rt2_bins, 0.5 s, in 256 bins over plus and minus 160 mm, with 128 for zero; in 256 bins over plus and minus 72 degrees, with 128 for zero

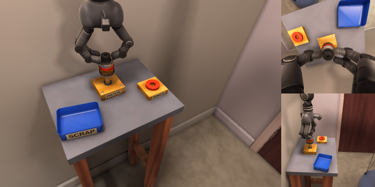R 837 -18 129, -1 0 -100, 56 83 0, 30, tips 0 -27 159, 15 25 160, -15 25 160. Camera 428 280 476, 47 -54 -70, -72 -69 5

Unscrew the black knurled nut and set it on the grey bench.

0 127 129 128 127 128 42 207 128 129 128 128 127 127 128 126 128
